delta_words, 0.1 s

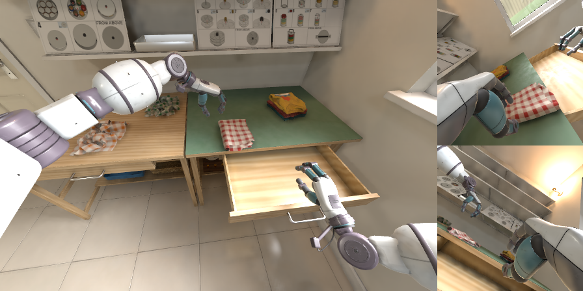R 327 500 320, -14 48 87, -7 -88 47, 36, tips 21 30 153, 30 86 155, 6 86 154. L -22 387 607, 14 99 5, -94 15 -31, 42, tips 21 -27 153, 30 -89 155, 6 -90 155. Base. Head -9 46. Camera 1323, 0 72 70, 100 0 0

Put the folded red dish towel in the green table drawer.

R left 7 up 5 away 29 tipaway 0t500500500i500500500m500500500 L left 1 down 1 away 3 open 1t500500500i500500500m500500500 B500500500 E499500
